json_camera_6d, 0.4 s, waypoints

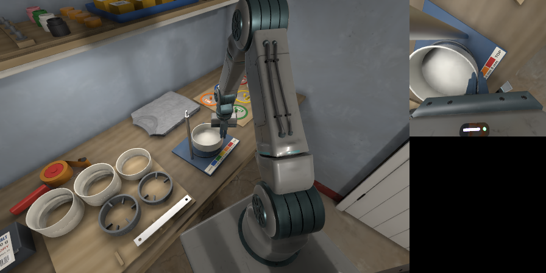R 86 -5 895, 3 70 72, 100 1 -5, 3. Base. Camera 736, -3 -69 -73
{"arm": {"position": [0.086, -0.005, 0.895], "rotation": [0.043, -0.716, 0.696, 0.999, 0.008, -0.053], "gripper": 0.003}, "base": [0.000, 0.000, 0.000]}

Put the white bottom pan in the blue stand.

{"arm": {"position": [0.078, 0.002, 0.911], "rotation": [0.043, -0.719, 0.693, 0.999, 0.012, -0.049], "gripper": 0.000}, "base": [0.000, 0.000, 0.000]}
